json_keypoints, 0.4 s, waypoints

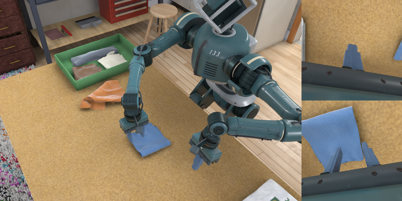R 525 92 52, -6 4 -100, 100 0 -6, 46. L 428 372 119, 27 -1 -96, 0 -100 1, 0. Base. Camera 871 787 999, -37 -62 -69, -86 51 1
{"right": {"points": [531.7, 87.2, 171.2, 491.4, 92.2, 53.5, 557.7, 92.3, 49.5]}, "left": {"points": [395.8, 373.1, 234.5, 427.9, 361.8, 119.0, 428.0, 381.8, 118.8]}, "base": [0.0, 0.0, 0.000]}

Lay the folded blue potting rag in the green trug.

{"right": {"points": [532.5, 92.8, 134.6, 492.5, 92.7, 16.7, 558.8, 92.7, 12.9]}, "left": {"points": [395.9, 373.0, 234.9, 428.1, 359.7, 119.4, 428.1, 383.6, 119.2]}, "base": [0.0, 0.1, 0.000]}
